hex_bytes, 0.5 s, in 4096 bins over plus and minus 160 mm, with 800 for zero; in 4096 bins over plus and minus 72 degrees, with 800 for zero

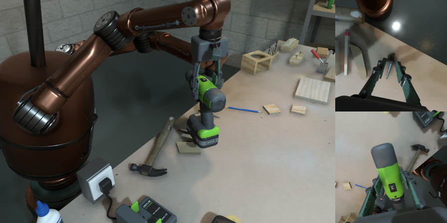R 110 454 753, -2 100 4, -93 0 -36, 56. L 155 691 985, -7 100 4, 47 0 88, 34. Camera 722, -1 58 81, 100 2 0

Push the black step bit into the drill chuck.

800800800800800800A957FF7FD836800800800C12
